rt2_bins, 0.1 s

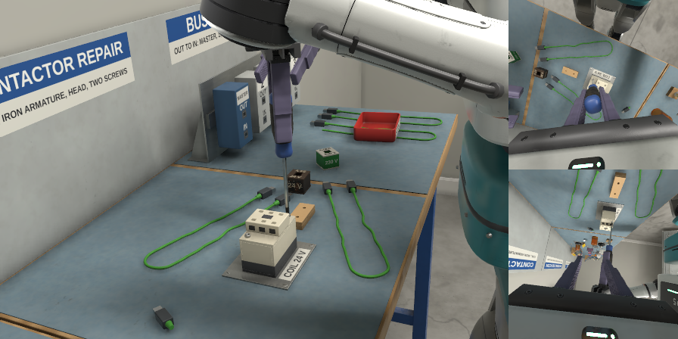R 431 -145 259, 17 89 -43, -98 19 0, 55. L 396 -1 212, 0 0 -100, -35 94 0, 29. Base. Camera 218 734 478, 27 -88 -40, -96 -26 -7

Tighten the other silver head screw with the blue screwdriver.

0 128 128 128 128 128 128 146 128 128 128 128 128 85 255 128 128 128
